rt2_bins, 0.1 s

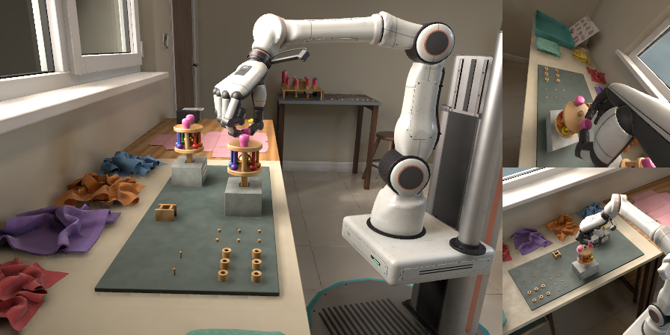R 536 -6 188, 0 0 -100, 82 58 0, 10, tips 24 42 154, 25 86 157, 9 62 105, -14 57 93, -30 56 84. Base. Camera 745 937 410, -23 -93 -30, -97 23 1

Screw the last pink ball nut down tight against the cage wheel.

0 128 128 128 128 129 106 255 128 129 128 128 127 128 128 128 127 128 128 128 128 128 128 128 128 128
